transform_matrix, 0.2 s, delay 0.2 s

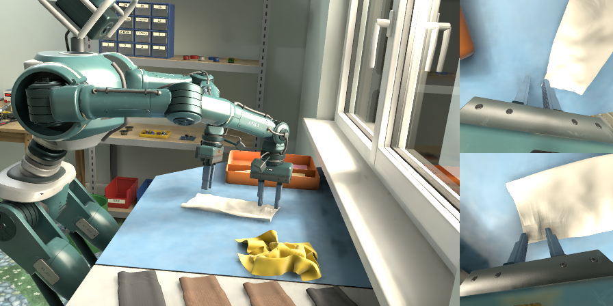R 580 -29 760, 0 1 -100, -98 20 0, 36. L 392 57 767, -7 -18 -98, -19 -96 19, 24. Base. Camera 521 -1224 1242, -5 96 -28, 100 7 6
right matrix: -0.203 -0.979 0.000 0.580 -0.979 0.203 0.007 -0.029 -0.007 0.001 -1.000 0.760; gripper: 0.036
left matrix: 0.979 -0.192 -0.065 0.392 -0.201 -0.962 -0.184 0.057 -0.027 0.193 -0.981 0.767; gripper: 0.024
base: 0.000 0.000 0.000

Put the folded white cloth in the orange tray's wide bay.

right matrix: -0.195 -0.981 0.003 0.579 -0.981 0.195 0.009 -0.037 -0.009 -0.001 -1.000 0.815
left matrix: 0.980 -0.195 -0.033 0.392 -0.198 -0.975 -0.098 0.062 -0.013 0.102 -0.995 0.822; gripper: 0.034
